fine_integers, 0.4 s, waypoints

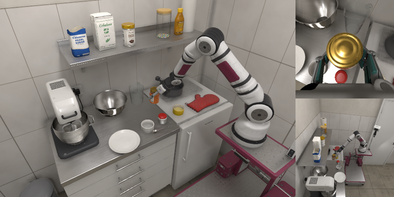R 365 -586 1055, 23 -60 -77, -94 -35 0, 69. Camera 981 349 1810, -42 -70 -57, -85 52 -1
36541,-58605,105508,21669,-15013,7935,6880

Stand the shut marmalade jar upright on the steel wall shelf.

33862,-57647,120851,21549,-15106,7981,5922
